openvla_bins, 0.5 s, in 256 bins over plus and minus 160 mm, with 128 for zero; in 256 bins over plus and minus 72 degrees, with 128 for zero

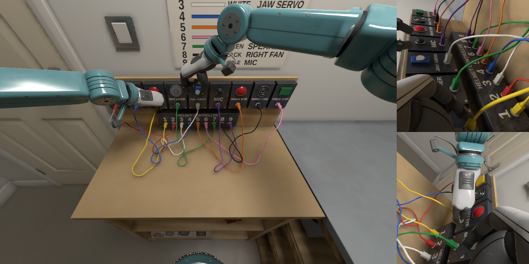R -11 -130 469, 6 55 83, -96 -19 19, 11, tips 15 28 124, 15 66 126, 6 43 74. L -173 -101 557, -19 8 98, -96 21 -21, 0, tips 11 -43 122, 20 -61 127, 6 -36 72. Base. Head 0 46. Camera 494, 0 -70 -72

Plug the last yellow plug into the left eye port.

128 128 128 128 128 128 29 128 128 128 128 128 128 128 128 128 127 126 130 128 128 128 0 128 128 128 128 128 128 128 128 128 128 128 128 128 128
